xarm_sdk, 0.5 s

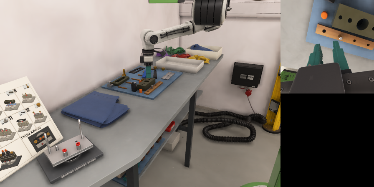R 691 -192 977, 0 0 -100, 48 -88 0, 25. Base. Camera 139 822 1397, 47 -77 -42, -86 -51 -3
arm.set_servo_cartesian([691.4, -192.1, 977.1, -179.7, 0.0, 28.9])
arm.set_gripper_position(224)
base.move(0.0, 0.0, 0.0)

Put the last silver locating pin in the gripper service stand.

arm.set_servo_cartesian([689.5, -235.5, 953.6, -179.8, 0.0, 26.4])
